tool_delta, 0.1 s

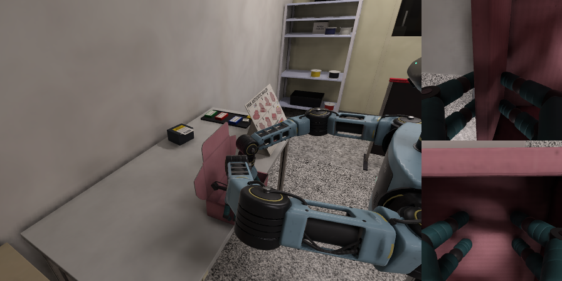R 114 664 764, 0 100 0, 89 0 -46, 45, tips 19 -33 130, 19 28 130, -19 33 130, -19 -32 130. L 59 644 610, 0 100 1, 45 -1 89, 17, tips 19 16 127, 19 -17 128, -19 -18 128, -19 15 127. Base. Camera 1501, -2 48 88, 100 5 0

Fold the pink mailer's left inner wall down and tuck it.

R501500512500500500505t500499501i500505501m500500501r500499500 L501497508500500500485t500492497i500520491m500520491r500479491 B500500500
